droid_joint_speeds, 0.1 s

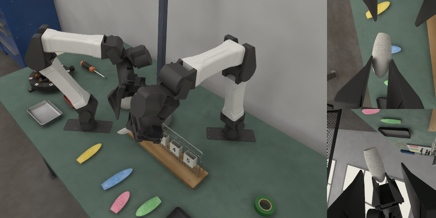R joints 94 -27 124 60 151 37, 180 -99 1041, 85 26 -45, -45 80 -39, 64. L joints 49 12 79 65 69 74, 248 -66 1068, -1 -53 -85, -36 80 -49, 30. Camera 774 58 1633, -73 -4 -68, -7 100 1

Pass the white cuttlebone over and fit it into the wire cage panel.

[0.03, -0.17, -0.43, 0.88, -0.53, 0.46, 0.00, 0.13, -0.03, -0.14, 0.24, 0.22, -0.45, 0.62]
